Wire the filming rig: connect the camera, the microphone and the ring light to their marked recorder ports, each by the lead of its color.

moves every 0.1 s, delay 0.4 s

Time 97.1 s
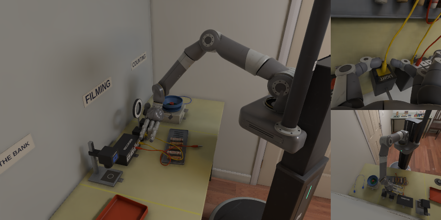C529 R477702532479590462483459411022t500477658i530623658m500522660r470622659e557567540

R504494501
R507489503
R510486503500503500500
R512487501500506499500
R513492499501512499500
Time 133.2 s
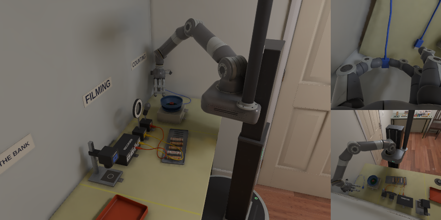C529 R484686670491599495514496401014t500479657i530594676m500517660r470595676e544562612

R499463496499502502500
R499474498499502501500
R499487499
hold
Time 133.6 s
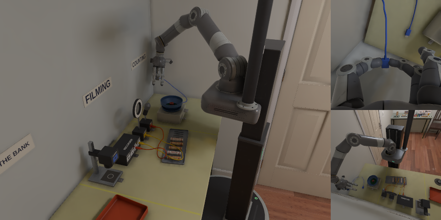C529 R483663668486599495509496400014t500479657i530594676m500517660r470595676e550547606

R499500500
hold
R500500500
hold
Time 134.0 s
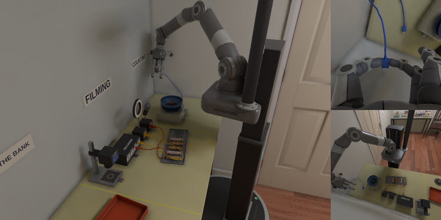C529 R483650667483598495506496400014t500479657i530594676m500517660r470595676e553541602

B494500501
B480500503
B465500505
B454500506
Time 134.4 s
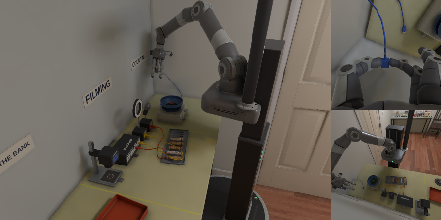C529 R483650667484598495506496400014t500479657i530594676m500517660r470595676e552541602

B447500507
B445500508
B449500507
B458500506
